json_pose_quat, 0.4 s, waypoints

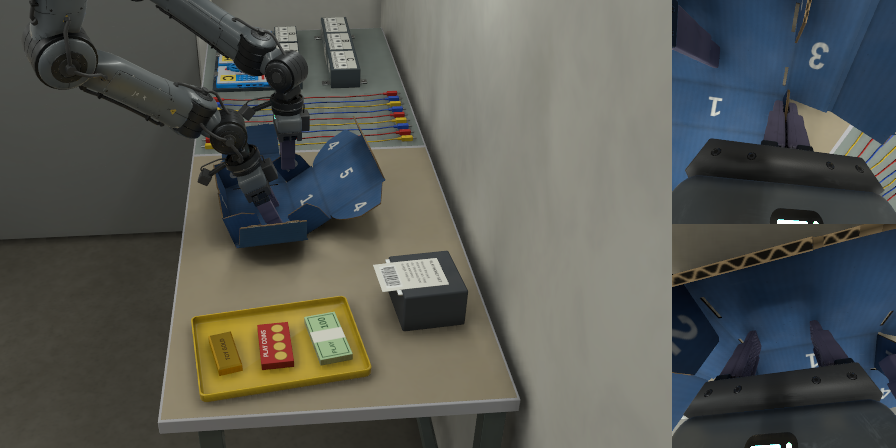R 282 -55 19, 37 3 -93, -7 100 0, 70. L 321 91 55, -2 0 -100, -8 100 1, 7. Base. Camera 254 -1438 913, 9 83 -56, 99 -11 0
{"right": {"position": [0.282, -0.055, 0.019], "rotation": [0.191, -0.034, 0.981, 0.007], "gripper": 0.070}, "left": {"position": [0.321, 0.091, 0.055], "rotation": [0.012, 0.039, -0.999, -0.002], "gripper": 0.007}, "base": [0.000, 0.000, 0.000]}

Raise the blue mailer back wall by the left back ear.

{"right": {"position": [0.274, -0.060, 0.032], "rotation": [0.191, -0.029, 0.981, 0.006]}, "left": {"position": [0.304, 0.086, 0.053], "rotation": [-0.091, 0.047, -0.995, -0.004], "gripper": 0.005}}
